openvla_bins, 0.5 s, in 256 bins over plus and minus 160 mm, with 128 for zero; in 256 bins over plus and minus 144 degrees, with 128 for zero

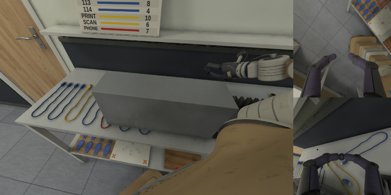R 315 -131 564, -35 -17 92, 81 43 39, 11, tips 0 -15 130, 0 13 131. L -503 243 121, 0 70 72, 80 -43 42, 30, tips 0 24 146, 0 -23 147. Base. Head -37 46. Camera 479, 0 -69 -72

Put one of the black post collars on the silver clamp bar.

137 129 122 130 129 126 0 128 125 130 128 131 130 128 128 128 128 128 128 61 128 128 128 128 128 128 128 128 128 128 128
